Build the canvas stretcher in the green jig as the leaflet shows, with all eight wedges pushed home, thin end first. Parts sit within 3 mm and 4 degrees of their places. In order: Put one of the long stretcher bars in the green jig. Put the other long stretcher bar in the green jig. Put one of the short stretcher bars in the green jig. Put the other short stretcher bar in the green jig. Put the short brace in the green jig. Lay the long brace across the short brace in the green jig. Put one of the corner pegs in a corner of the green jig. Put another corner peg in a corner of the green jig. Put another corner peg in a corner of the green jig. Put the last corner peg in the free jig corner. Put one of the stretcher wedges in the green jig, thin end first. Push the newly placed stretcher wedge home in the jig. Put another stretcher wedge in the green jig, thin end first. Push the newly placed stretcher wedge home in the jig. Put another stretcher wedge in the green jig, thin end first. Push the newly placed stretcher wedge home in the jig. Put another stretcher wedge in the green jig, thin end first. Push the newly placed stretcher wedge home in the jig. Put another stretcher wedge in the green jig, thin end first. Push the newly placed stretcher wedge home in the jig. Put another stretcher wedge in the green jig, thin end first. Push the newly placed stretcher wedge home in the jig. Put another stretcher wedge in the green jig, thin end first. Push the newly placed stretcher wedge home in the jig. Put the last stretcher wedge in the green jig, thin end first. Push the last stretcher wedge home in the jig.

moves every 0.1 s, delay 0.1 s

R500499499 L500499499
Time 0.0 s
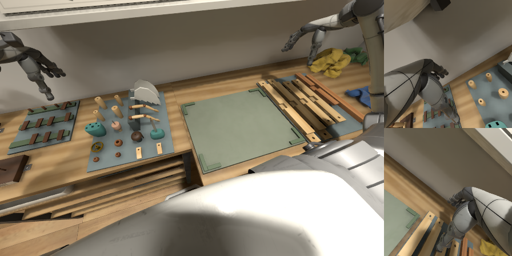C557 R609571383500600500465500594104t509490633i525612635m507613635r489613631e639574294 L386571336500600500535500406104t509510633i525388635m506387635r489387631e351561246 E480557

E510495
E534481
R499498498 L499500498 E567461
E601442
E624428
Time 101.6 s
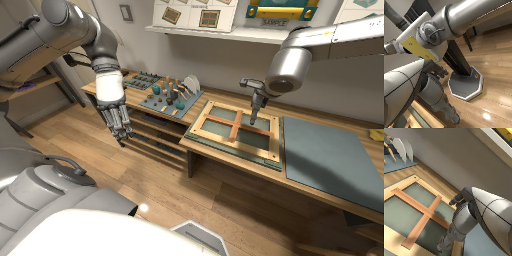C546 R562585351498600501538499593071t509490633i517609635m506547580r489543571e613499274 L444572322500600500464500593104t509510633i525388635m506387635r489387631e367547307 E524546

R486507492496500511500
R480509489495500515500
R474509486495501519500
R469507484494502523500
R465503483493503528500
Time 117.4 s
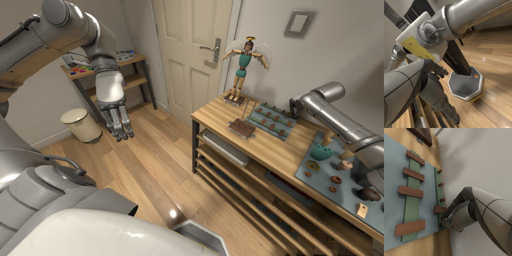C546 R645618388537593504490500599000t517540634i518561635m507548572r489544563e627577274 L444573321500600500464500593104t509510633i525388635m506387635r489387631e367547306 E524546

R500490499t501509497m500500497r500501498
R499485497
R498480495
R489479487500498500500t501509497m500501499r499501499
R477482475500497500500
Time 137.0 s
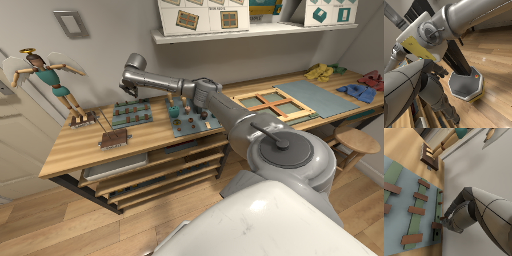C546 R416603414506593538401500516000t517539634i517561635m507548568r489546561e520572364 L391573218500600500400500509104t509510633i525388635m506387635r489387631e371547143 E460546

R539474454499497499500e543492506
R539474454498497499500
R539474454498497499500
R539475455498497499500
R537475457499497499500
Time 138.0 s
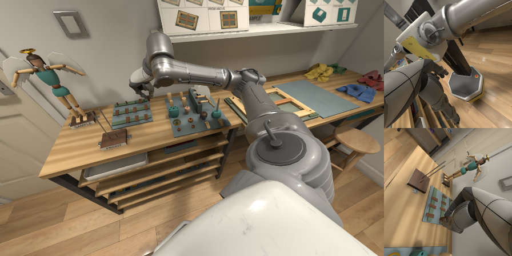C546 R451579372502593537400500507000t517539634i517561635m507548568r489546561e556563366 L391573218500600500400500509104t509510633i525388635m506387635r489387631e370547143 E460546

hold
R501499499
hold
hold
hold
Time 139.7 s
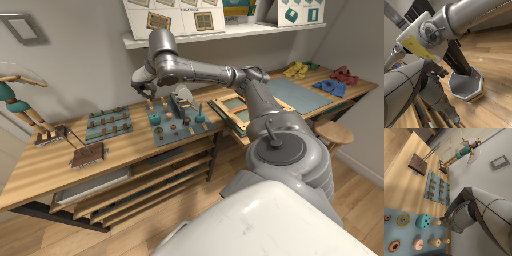C546 R454578369504593537400501506000t517539634i517561635m507548568r489546561e559561367 L392573219500600500400500509104t509510633i525388635m506387635r489387631e371546144 E460546

B515452437
B513460447
B509472463
B505486481
hold
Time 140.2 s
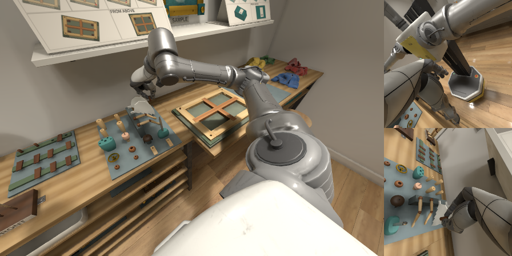C546 R454578368503593536400501506000t517539634i517561635m507548568r489546561e557561365 L391572218499600500400500509104t509510633i525388635m506387635r489387631e370546141 E460546

hold
hold
hold
hold
hold
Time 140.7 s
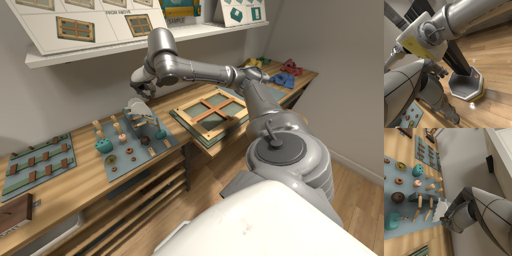C546 R454577369503593537400501506000t517539634i517561635m507548568r489546561e558561367 L391573218500600500400500509104t509510633i525388635m506387635r489387631e371547143 E460546

hold
R509499504
R520499512500499500500
R533499520500498500500
R542500526500498500500
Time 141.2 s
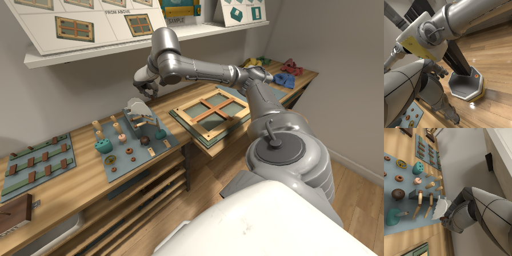C546 R457578371503593537400501506000t517539634i517561635m507548568r489546561e563560365 L391573218500600500400500509104t509510633i525388635m506387635r489387631e371547143 E460546

R550500531499498500500
R555499534499498500500
R557499535500497500500
R557499535500497500500
R556499536500498500500
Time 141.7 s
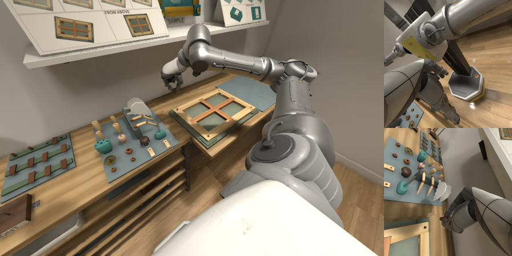C546 R482578387501593536400501501000t517539634i517561635m507548568r489546561e590551354 L391573218500600500400500509104t509510633i525388635m506387635r489387631e370547143 E460546

R556499536500498500500
R557499536500497499500
R557499535500497499500
R556499535500497499500
R556499535
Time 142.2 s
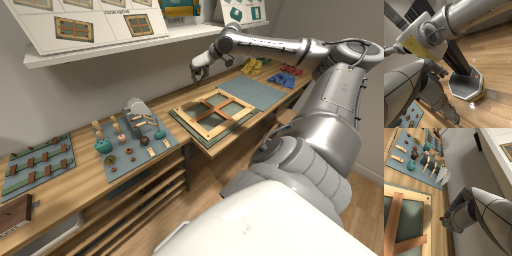C546 R511578406499593536400501496000t517539634i517561635m507548568r489546561e606533339 L391573218500600500400500509104t509510633i525388635m506387635r489387631e370547143 E460546

R556502535500498500500
R553508535500497500500
R541525533500496499500e498528511
R526543530500497499500e494543518
R514555528500497499500
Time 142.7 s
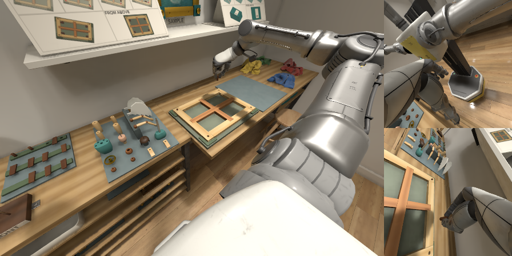C546 R538582425497593536400500490000t517539634i517561635m507548568r489546561e608533338 L391573218500600500400500509104t509510633i525388635m506387635r489387631e370547143 E460546

R508556528500497498500
R508543534501497498500
R511529539501497499500
R511517538
R509511533501499499500
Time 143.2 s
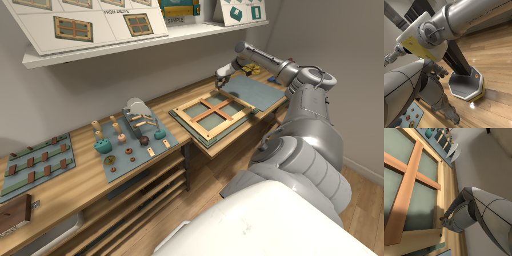C546 R545605443495593535401500485000t517539634i517561635m507548568r489546561e597558349 L391572218500600500400500509104t509510633i525388635m506387635r489387631e370546143 E460546

R505507523501499498500
R502506513
R500503506
hold
hold
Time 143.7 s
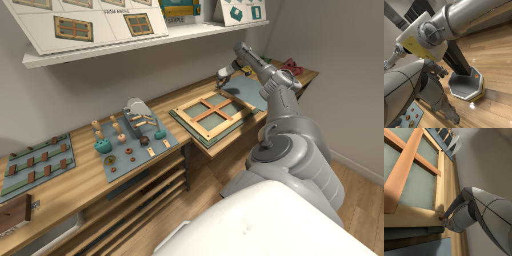C546 R549610454495593535401501484000t517539634i517561635m507548568r489546561e582563358 L391572218500600500400500509104t509510633i525388635m506387635r489387631e370546143 E460546

hold
hold
hold
R499498498
hold
hold
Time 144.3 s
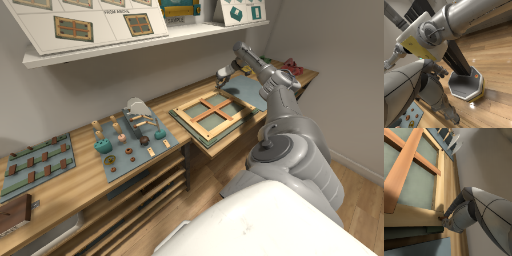C546 R548610454496593536401502484000t517539634i517561635m507548568r489546561e582563358 L391572218500600500400500509104t509510633i525388635m506387635r489387631e370546143 E460546

hold
E507500
R500499498 E527500
E548500
E557500
E544500
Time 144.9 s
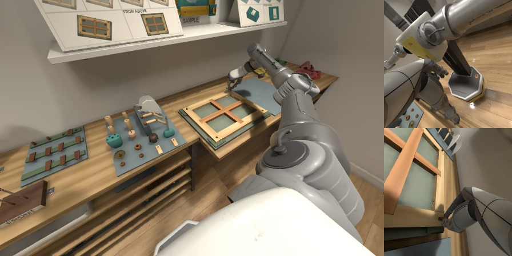C546 R574610447500593536400502495000t517539634i517561635m507548568r489546561e597563347 L391572231500600500402500521104t509510633i525388635m506387635r489387631e361546158 E467546

hold
hold
hold
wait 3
R499499499
R499500499501499501500
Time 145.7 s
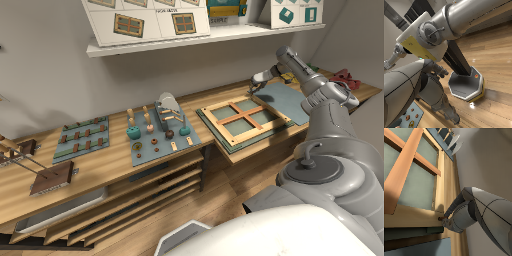C546 R600610437504593536400502507000t517539634i517561635m507548568r489546561e611563335 L392572244500600500405500532104t509510633i525388635m506387635r489387631e354546176 E474546

R499501500
R499501499501500501500
R499500499
hold
hold
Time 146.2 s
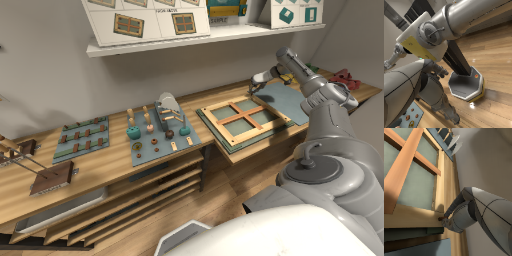C546 R600611437503593537400500507000t517539634i517561635m507548568r489546561e611563335 L392572244500600500405500532104t509510633i525388635m506387635r489387631e354546176 E474546

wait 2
R500500499
R500502499
R499504499
R500504499
R500503498
R500502498
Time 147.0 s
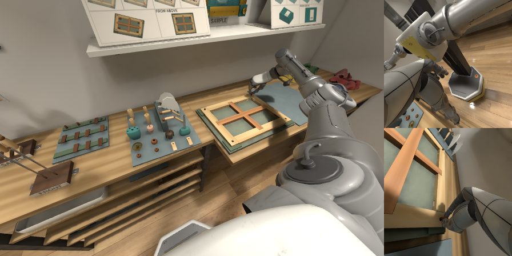C546 R600613437503593537400500507000t517539634i517561635m507548568r489546561e610564335 L392572244500600500405500532104t509510633i525388635m506387635r489387631e354546176 E474546

R500501498
hold
hold
R500499499
hold
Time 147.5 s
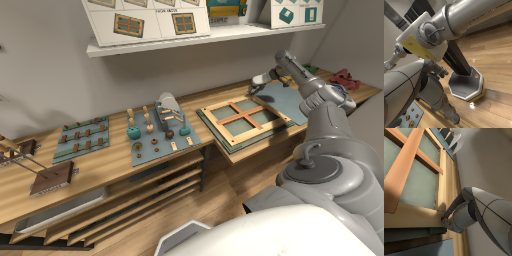C546 R600614437503593537400500507000t517539634i517561635m507548568r489546561e610565335 L392572244500600500405500532104t509510633i525388635m506387635r489387631e354546176 E474546

hold
Rt501507498i501493498r500501499
Rt500502499i500498499r500501500
Rt500499500i500501500r500499500
Rr500499501
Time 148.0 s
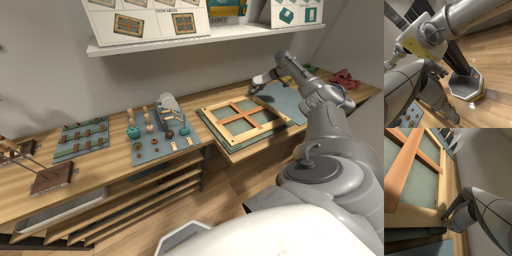C546 R600614437503593537400500507000t517539634i517561636m507548568r488547560e610565335 L392572244500600500405500532104t509510633i525388635m506387635r489387631e354546176 E474546

Rt500499500
Ri500501500
Rt500497500i500503500
hold
Ri499503500m500500502r500499502
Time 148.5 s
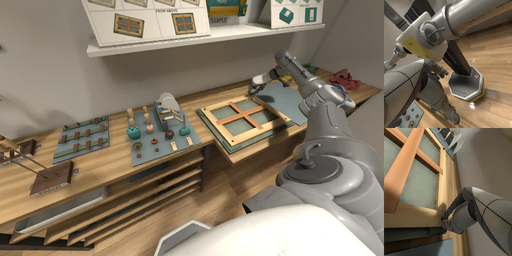C546 R600614437503593537400500507003t516536634i517563636m507548568r489546561e610565335 L392572244500600500405500532104t509510633i525388635m506387635r489387631e354546176 E474546

Ri499502500m500497504r500499505
Rm500499507r501498507
R499495499i500501500m500500505r501499506
R499491499m499500503r500499504
R500488498m499500502r500500503
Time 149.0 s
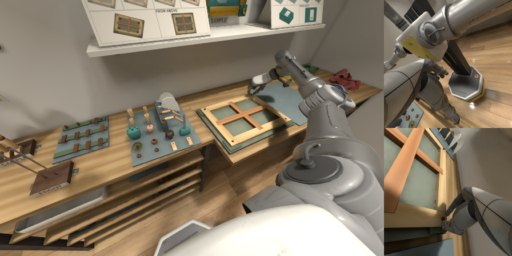C546 R600614437503593537400500507006t516535634i517567636m507547574r489543568e610565335 L392572244500600500405500532104t509510633i525388635m506387635r489387631e354546176 E474546

R500489498m500500502
R500493499m500500502
R499497499m500500502
Rm500500502
Rm500500502
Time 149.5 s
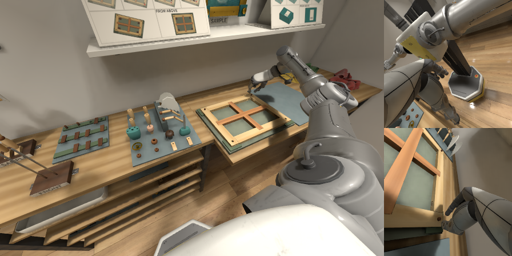C546 R600610437503593537400500507006t516535634i517567636m507546577r489543571e611563335 L392572244500600500405500532104t509510633i525388635m506387635r489387631e354546176 E474546

R500496499m500501502
R500487498
R500476497500499500500e500487502
R501462496500497500500e497480505
R502453495500496500500e495477506
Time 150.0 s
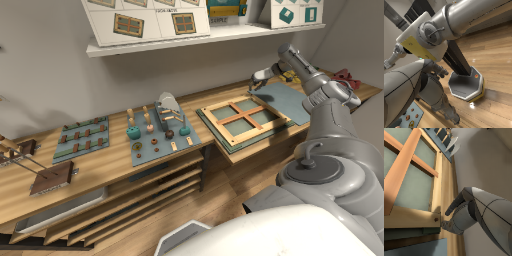C546 R599606437502593537400500506006t516535634i517567636m507547580r489543571e611561335 L392572244500600500405500532104t509510633i525388635m506387635r489387631e354546175 E474546

R501449495500496500500e494477507
R502452494500497500500e493478507
R501459495500497500500e491481508
R501468496e491485507
R500480498500499500500e493489506
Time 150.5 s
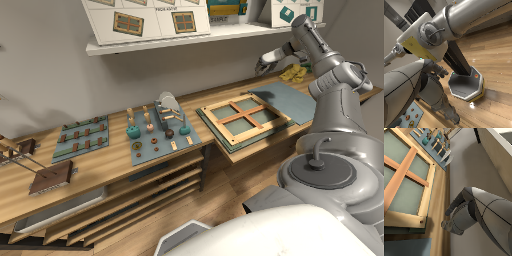C546 R601581435500593537400500500006t516535634i517567636m507547580r489543571e609548337 L392572244500600500405500532104t509510633i525388635m506387635r489387631e354546176 E474546

hold
hold
hold
R500499498
hold
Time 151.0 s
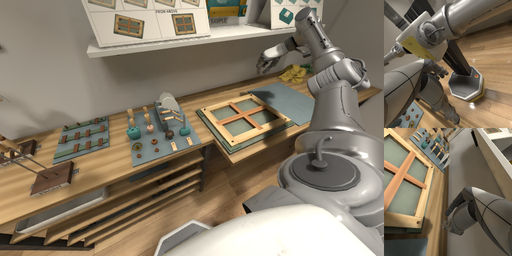C546 R601578435500593537400500499006t516535634i517567636m507547580r489543571e607547338 L392573244500600500405500532104t509510633i525388635m506387635r489387631e354547176 E474546

B500502500
B500509500
B500518499
B500529499
B500538499
